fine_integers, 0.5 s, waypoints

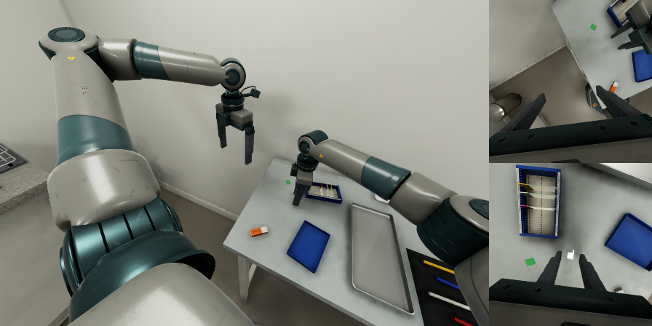R 564 240 30, 0 0 -100, -87 -49 0, 45. L 432 457 209, 0 0 -100, 0 -100 0, 128. Base. Camera 113 66 568, 53 56 -63, 73 -68 0
56435,23952,3016,27136,-15796,19,4461,43193,45692,20868,31398,15,-27,12800,0,0,0

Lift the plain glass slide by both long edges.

56608,24131,694,27135,-15791,20,4461,43188,45699,20863,31408,15,-11,12800,0,7,3
